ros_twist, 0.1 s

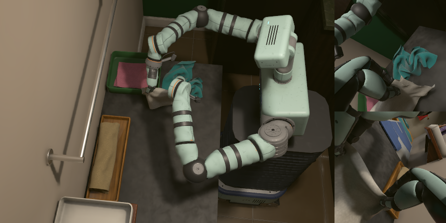R 570 14 145, 20 4 -98, 1 100 4, 0, tips 13 29 105, 14 41 105, 2 39 105. L 453 5 144, 10 -3 -99, 0 100 -3, 0, tips 11 -29 105, 14 -42 105, 3 -41 105. Base. Camera 444 799 1471, 3 -46 -89, -100 -9 2

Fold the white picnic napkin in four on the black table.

right_twist: {linear: {x: -0.023, y: 0.069, z: -0.040}, angular: {x: 0.00, y: 0.08, z: -0.02}}
right_gripper: {position: 0.000}
right_thumb: {thumb_x: 0.000, thumb_y: 0.000, thumb_z: 0.000}
right_index: {index_x: 0.000, index_y: 0.000, index_z: 0.000}
right_middle: {middle_x: 0.000, middle_y: 0.000, middle_z: 0.000}
left_twist: {linear: {x: -0.023, y: 0.069, z: -0.032}, angular: {x: 0.01, y: 0.06, z: 0.01}}
left_gripper: {position: 0.000}
left_thumb: {thumb_x: 0.000, thumb_y: 0.000, thumb_z: 0.000}
left_index: {index_x: 0.000, index_y: 0.000, index_z: 0.000}
left_middle: {middle_x: 0.000, middle_y: 0.000, middle_z: 0.000}
cmd_vel: {linear: {x: 0.000, y: 0.000}, angular: {z: 0.00}}
